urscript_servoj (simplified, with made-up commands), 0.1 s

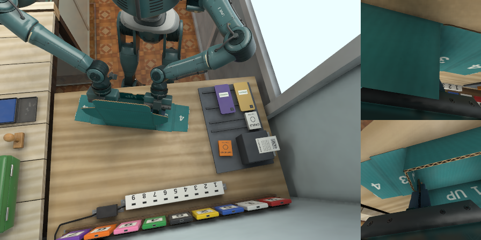R joints 106 25 -126 107 -111 55 -89, 492 -102 29, 40 0 -92, 0 100 0, 2. L joints 101 26 -129 114 -144 63 -67, 504 107 22, 67 -1 -74, 1 100 0, 36. Torso joints 394. Base. Camera 761 161 836, -32 6 -95, -9 99 9
right: servoj([1.8449, 0.4400, -2.2028, 1.8721, -1.9418, 0.9630, -1.5565])
right: rq_move(250)
left: servoj([1.7551, 0.4551, -2.2494, 1.9968, -2.5209, 1.0910, -1.1719])
left: rq_move(172)
set_torso([0.394])
set_base([0.000, 0.000, 0.0000])

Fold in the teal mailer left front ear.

right: servoj([1.8480, 0.4357, -2.1860, 1.8178, -1.8123, 0.9651, -1.6695])
right: rq_move(255)
left: servoj([1.7616, 0.4557, -2.2468, 2.0111, -2.5280, 1.1054, -1.1630])
left: rq_move(255)
set_torso([0.392])
set_base([0.000, 0.000, 0.0003])
